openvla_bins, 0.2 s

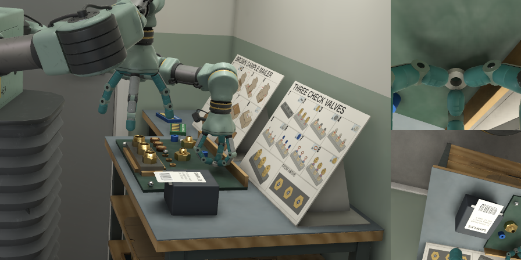R -126 -32 1351, -8 97 25, 0 -25 97, 142, tips 0 -82 147, 71 41 147, -71 41 147. L 57 95 1804, -7 97 25, 27 -22 94, 18, tips 0 17 132, 15 -8 132, -14 -8 133. Base. Camera 572, 7 -97 -25

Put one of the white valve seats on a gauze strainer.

128 128 128 128 128 128 255 128 128 128 128 128 128 128 128 128 106 105 136 128 128 128 6 128 128 128 128 128 128 128 128 128 128 128 128
